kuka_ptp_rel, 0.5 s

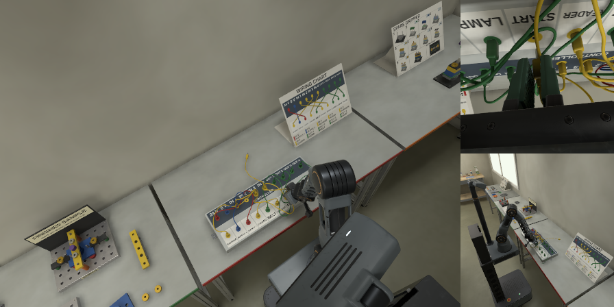R joints 24 21 143 121 16 -149, 403 -100 99, 48 6 -88, -11 99 0, 12. Torso joints 581. Base. Camera -36 319 1287, 55 -22 -81, -54 -83 -13

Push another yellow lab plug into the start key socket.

PTP_REL {A1 1.81, A2 0.48, A3 0.52, A4 -0.01, A5 1.40, A6 -1.70}
GRIP(0.0)
